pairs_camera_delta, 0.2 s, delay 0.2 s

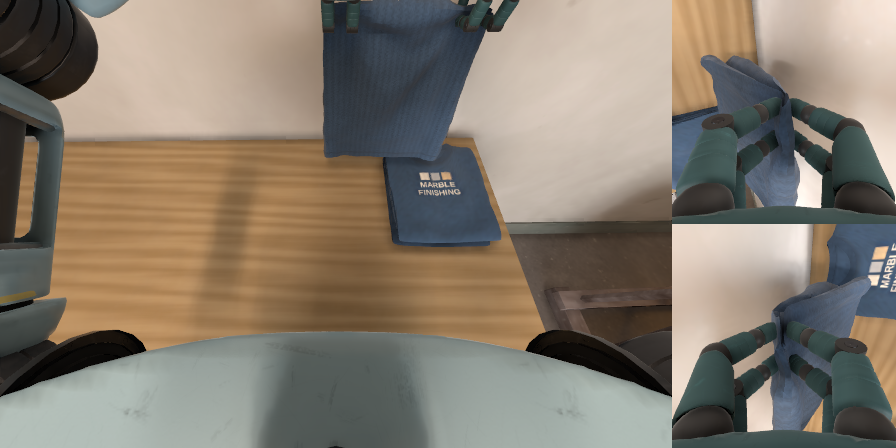R 228 -352 414, 0 -12 99, 0 99 12, 3, tips 18 -11 128, 19 8 128, -19 10 129, -19 -8 129. L 7 -351 416, 0 -12 99, 1 -99 -12, 0, tips 18 8 128, 19 -8 128, -19 -9 128, -19 10 129. Base. Head 0 62. Camera 635, 0 -47 -88

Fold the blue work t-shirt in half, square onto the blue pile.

R: position x=-1 y=+0 z=+0 rotation rx=+0.0 ry=+0.0 rz=+0.1 grip=-3 thumb thumb_x=+1 thumb_y=+25 thumb_z=-15 index index_x=+0 index_y=-36 index_z=-29 middle middle_x=+0 middle_y=-37 middle_z=-30 ring ring_x=+0 ring_y=+37 ring_z=-30 | L: position x=-1 y=+0 z=+0 rotation rx=+0.0 ry=+0.2 rz=+0.0 thumb thumb_x=+1 thumb_y=-25 thumb_z=-16 index index_x=+0 index_y=+36 index_z=-29 middle middle_x=+0 middle_y=+37 middle_z=-30 ring ring_x=+0 ring_y=-39 ring_z=-31 | base forward=+0 left=-94 turn_left=-0.2 | head pan=-0.1 tilt=-0.1
